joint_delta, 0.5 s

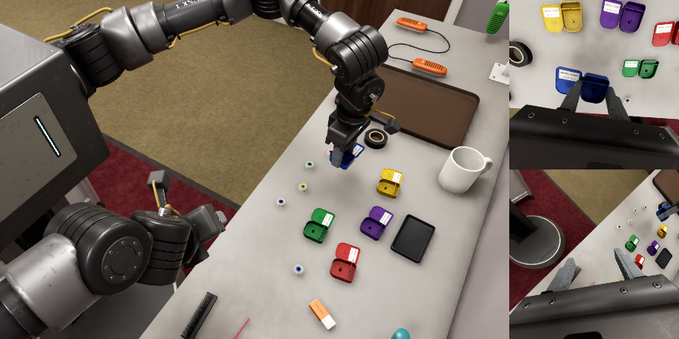R joints 108 9 -94 99 -48 26 -135, 439 104 236, -21 54 -81, 54 76 36, 72. L joints 114 50 -125 82 -76 17 -69, 549 486 122, 1 0 -100, -14 -99 0, 43. Torso joints 652. Camera 704 -126 820, -34 52 -78, 84 54 -1

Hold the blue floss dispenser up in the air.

R356564539570607354598500 L535459524757531477744495 T501
